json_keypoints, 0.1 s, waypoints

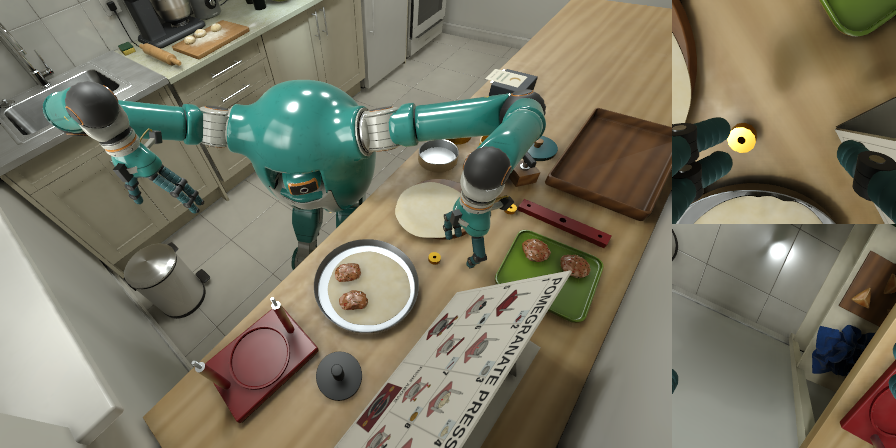R 406 -182 1157, 0 1 -100, 0 100 1, 126, tips 0 -75 146, 12 74 147, -12 74 147. L 340 453 1004, 0 -1 -100, 90 44 -1, 64, tips 0 41 145, 12 -40 147, -12 -40 147. Base. Camera 806 350 1658, -59 -23 -78, -21 97 -12
{"right": {"points": [405.4, -183.0, 1276.7, 405.7, -255.3, 1156.2, 405.9, -109.2, 1157.1], "thumb": [0.0, -74.9, 145.6], "index": [11.5, 73.6, 146.7], "middle": [-11.5, 73.6, 146.7]}, "left": {"points": [340.7, 454.1, 1124.2, 378.4, 471.1, 1003.9, 302.4, 434.2, 1004.6], "thumb": [0.0, 41.5, 145.4], "index": [11.5, -40.3, 146.6], "middle": [-11.5, -39.8, 146.7]}, "base": [0.0, 0.0, 0.000]}

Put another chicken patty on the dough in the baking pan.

{"right": {"points": [405.9, -182.2, 1276.8, 405.7, -255.2, 1156.7, 406.0, -109.1, 1156.8]}, "left": {"points": [327.4, 555.1, 1111.3, 365.2, 573.0, 991.0, 288.6, 535.5, 991.6], "thumb": [0.0, 41.4, 145.3], "index": [11.5, -40.0, 146.5], "middle": [-11.5, -40.1, 146.8]}, "base": [0.0, -0.2, 0.000]}
